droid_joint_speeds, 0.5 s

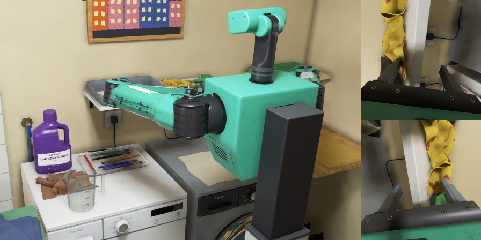R joints 84 46 -98 111 16 -56 -5, 720 -172 305, 89 14 -43, 42 5 90, 85. L joints 86 16 -102 98 16 -70 5, 718 -42 290, 90 -13 -41, -41 7 -91, 84. Torso joints 782. Base. Camera -997 898 991, 80 -46 -38, -48 -88 5

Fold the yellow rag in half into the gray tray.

[0.00, 0.00, 0.00, 0.00, 0.00, 0.00, 0.00, 0.22, -0.02, 0.01, 0.00, 0.07, -0.03, -0.06, 0.02, 0.23, 0.000, 0.000, 0.000, 0.000]
